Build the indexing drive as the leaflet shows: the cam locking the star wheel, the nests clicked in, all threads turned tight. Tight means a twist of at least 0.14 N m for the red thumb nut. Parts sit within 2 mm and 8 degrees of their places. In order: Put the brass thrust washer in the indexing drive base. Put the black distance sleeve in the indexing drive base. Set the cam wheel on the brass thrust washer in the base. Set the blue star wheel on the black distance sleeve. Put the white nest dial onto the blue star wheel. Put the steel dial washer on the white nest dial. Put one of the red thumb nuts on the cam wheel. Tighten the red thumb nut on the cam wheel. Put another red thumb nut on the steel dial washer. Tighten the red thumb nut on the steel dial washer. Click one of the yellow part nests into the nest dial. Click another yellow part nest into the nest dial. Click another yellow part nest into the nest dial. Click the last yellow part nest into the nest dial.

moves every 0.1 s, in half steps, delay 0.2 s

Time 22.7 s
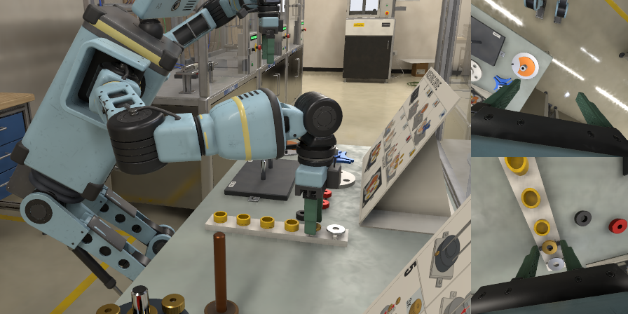C518 R541598443500600500536500593042e464551437 L530537610500600499495501600110e492502674

hold
hold
hold
hold
hold
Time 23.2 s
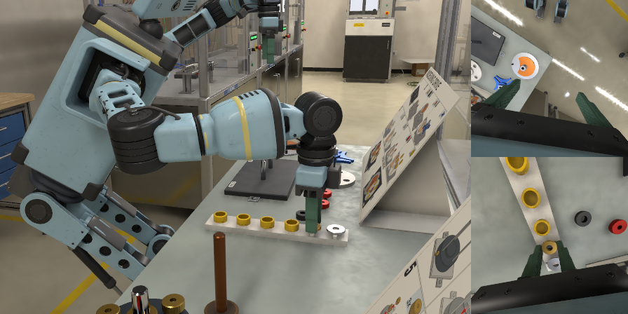C518 R541598443500600500536500593028e464551437 L530537610500600499495501600110e492502674

R500480500 L493508512
R499456502 L483518528
R497428518 L470528547
R494414535 L462536562
R488432564 L459542571
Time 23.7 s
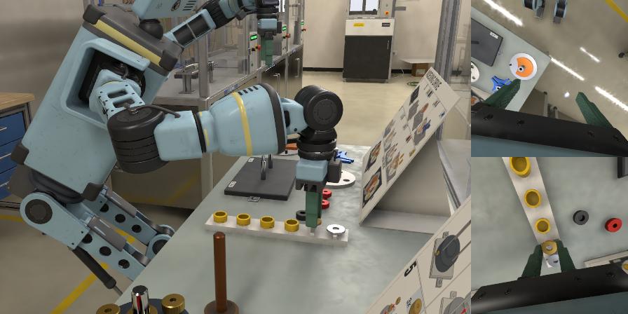C518 R541592443500600500536500593028e465549437 L528540613500600499495501600110e489504681

R483460591 L457544572
R483484603 L457544572e450530569
R482496606 L457542572
R482500606e527506515 L458540569
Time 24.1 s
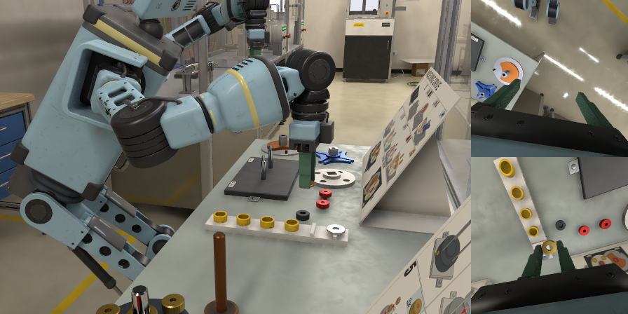C518 R538579459501600500536500593028e468548438 L519549629500600499494501600110e480511697

R482502608e532500517 L461540564
R483502610e540492521 L469532551
R482502606e540486521 L479520534502500501500
R482500606e546482528 L490508516
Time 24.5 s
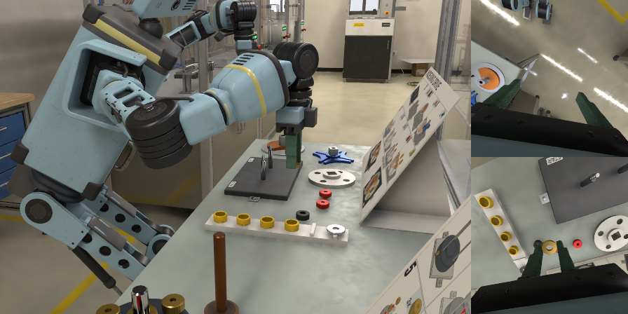C518 R535579480501600500536500593028e473549441 L511557642501600499494501600110e471517707

R482500606e550482533
R482502608e553484538
R482502608e559482549
R481500604e557486552 L501500502
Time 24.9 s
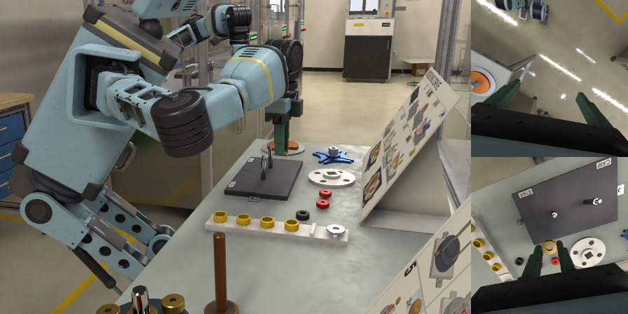C518 R531579506501600500536500593028e486545449 L508560646500600500495500600110e467520710

R483502595e551480551
R489512566e534486538 L500500500
R496518535
R498516513
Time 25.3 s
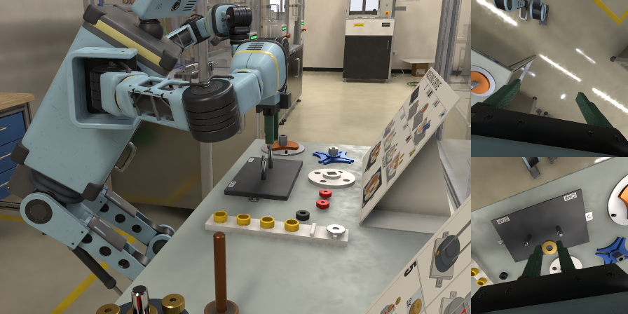C518 R527579527501600499536500593028e497541459 L508560647500600500494500600110e467519710

hold
R500500500
hold
hold
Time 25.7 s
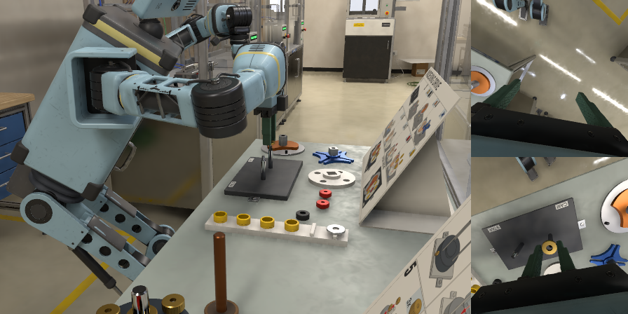C518 R527582530501600500536500593028e498542460 L508560646500600500494500600110e467519710

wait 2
R504508501
R506518500
R504524501499500498500
R502526499
R500532500
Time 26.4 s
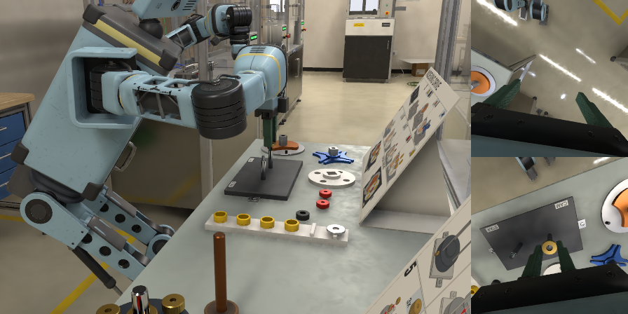C518 R528585530501600500536500593028e498544460 L508560646500600500494500600110e467519710

R500540500
R502546499
R502546499
R500536500
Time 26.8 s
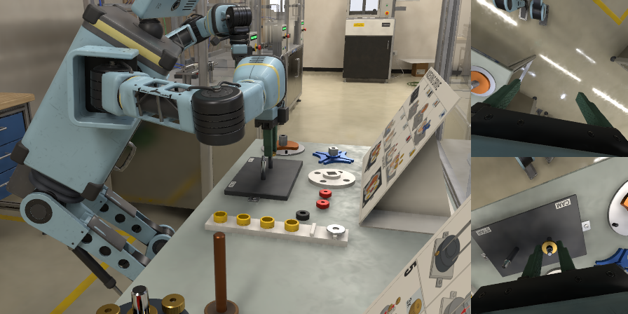C518 R528592530502600500536500593028e497548460 L508560647500600500494500600110e467519710

R500522500
R500510500
hold
hold
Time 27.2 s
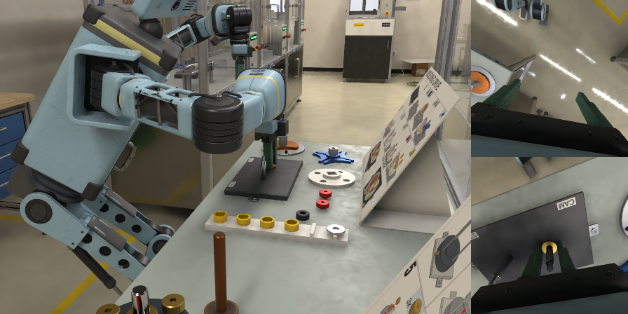C518 R528599530502600500536500593028e497550460 L508560646500600500494500600110e467519710

R500502500501500502512
hold
hold
hold
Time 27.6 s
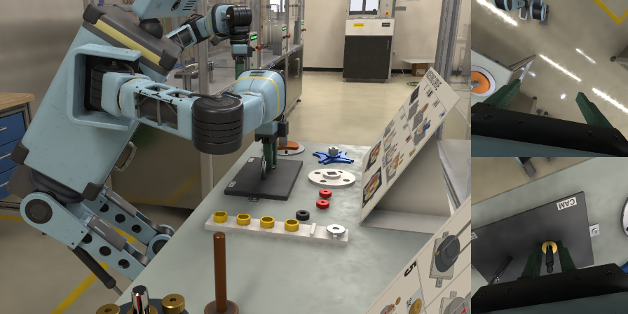C518 R528599530501600500536500593041e497550460 L508560646500600500494500600110e467519710

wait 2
R500478500
R500454500
R500426500e504460501
R502410493
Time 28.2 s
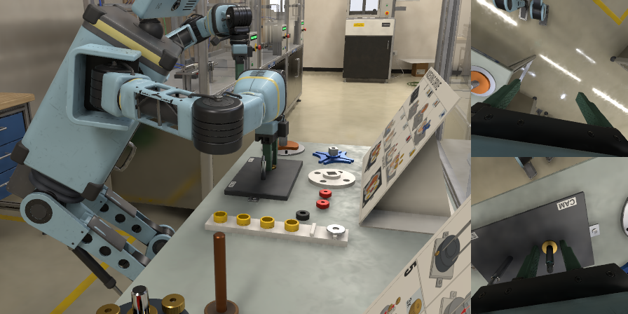C518 R528598530501600500536500593040e497550460 L508560646500600500494500600110e467519710

R507422467
R511448434498498501500
R517472409498496501500
R519490398500496500500
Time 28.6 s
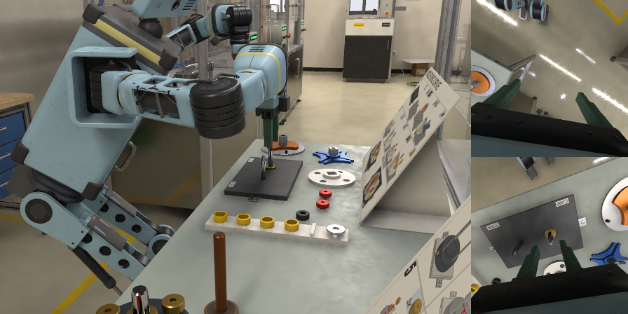C518 R528581528501600500536500593040e496542459 L508560647500600500494500600110e467519710

R521500396500496500500
R521500396500496500500
R521500396500496500500
R521502396498496501500e450494467
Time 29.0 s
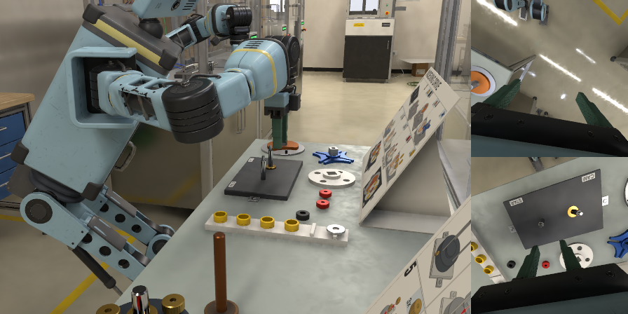C518 R532577506501600500533500594040e485541448 L508560646500600500494500600110e467519710

R519500396498496501500
R519500396500496500500
R519512402500496500500
R518530413
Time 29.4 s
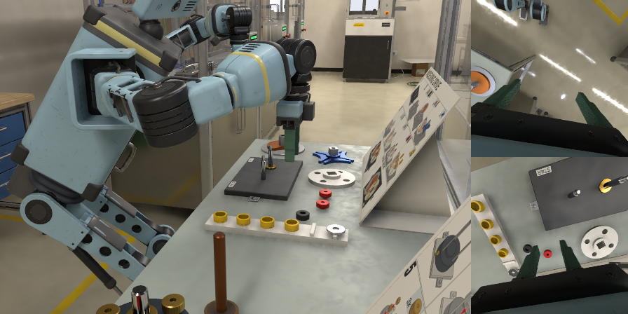C518 R537577480500600500529500596040e472541440 L508560646500600500494500600110e467520710

R513546440
R507560467
R504562486500498500500
R503556495
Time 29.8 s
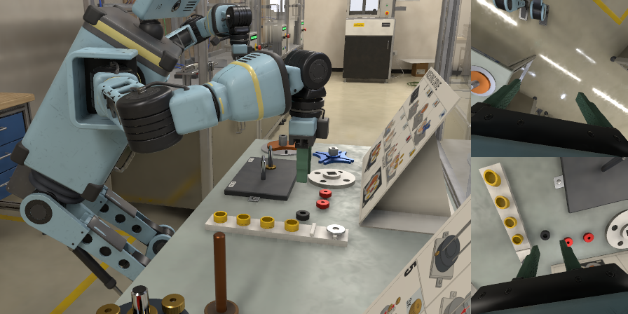C518 R540583465500600500528500596040e469542438 L508560646500600500494500600110e467520710

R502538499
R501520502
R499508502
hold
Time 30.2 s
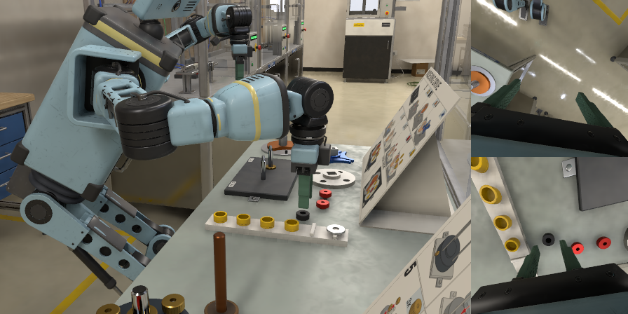C518 R540595463500600500527500596040e467545438 L508560646500600500494500600110e467520710

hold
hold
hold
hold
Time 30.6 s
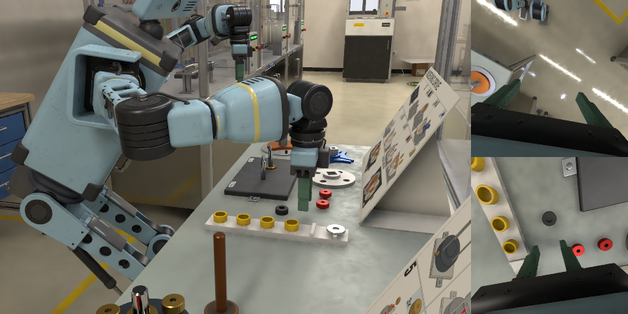C518 R540596463500600500527500596040e467545438 L508560646500600500494500600110e467520710

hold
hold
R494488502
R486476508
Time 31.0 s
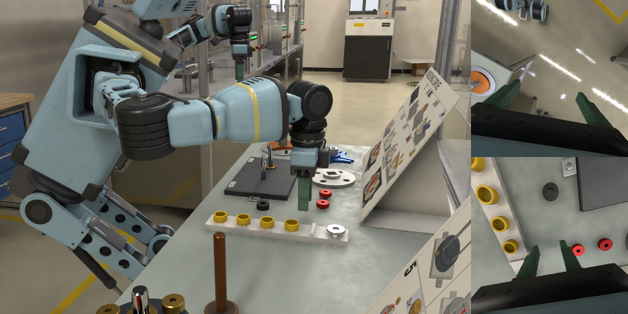C518 R540596463500600500527500596040e467545438 L508560646500600500494500600110e467520710

R463478522
R440488535
R429498542
R429506542
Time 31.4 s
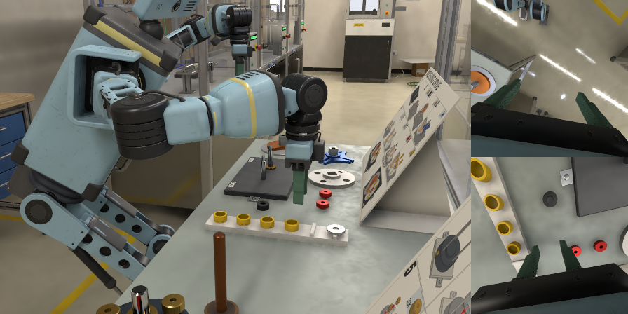C518 R534592467500600500527500596040e462544435 L509560646500600500494500600110e467520710

R447514533
R467518521
R484516509
R495512504
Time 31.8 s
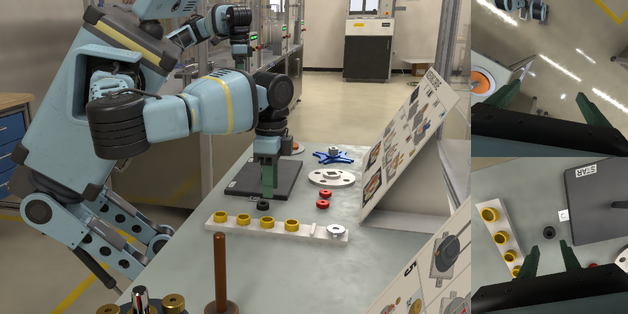C518 R522593474500600500527500596040e456544434 L508560646500600500494500600110e467520710

R500506500
hold
R500500500
hold
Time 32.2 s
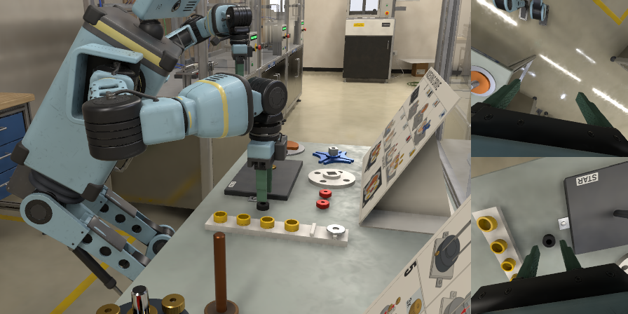C518 R520596475500600500527500596040e455544433 L508560646500600500494500600110e467520710

hold
R498512501
R496522501
R496524501
R498520501
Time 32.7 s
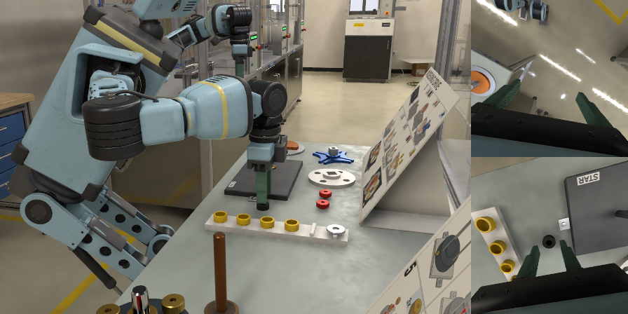C518 R520598475500600500527500596040e455544433 L508560646500600500494500600110e467520710

R498516501
R498514499
R500510500
hold
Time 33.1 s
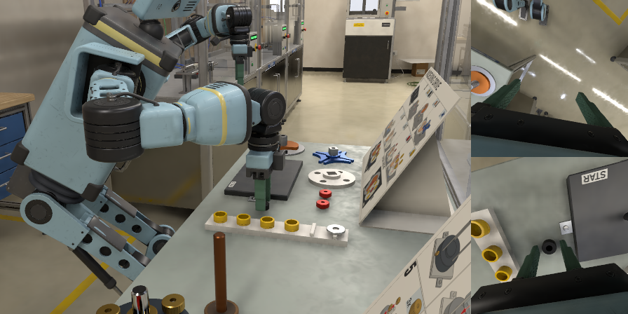C518 R519602475500600500527500596040e454545433 L508560646500600500494500600110e467520710

hold
R500500500498500501476
hold
hold
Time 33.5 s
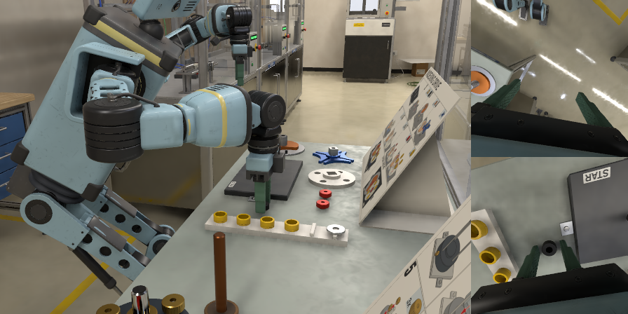C518 R519602475500600500527500596040e455545433 L508560646500600500494500600110e467520710

hold
hold
hold
R500478500
R500454500
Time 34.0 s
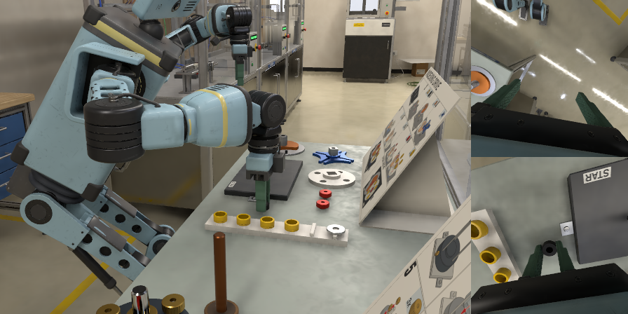C518 R519602475500600500527501596027e455545433 L508560646500600500494500600110e467520710

R499428504e504482499
R500412513
R501414539500500500500
R504434568
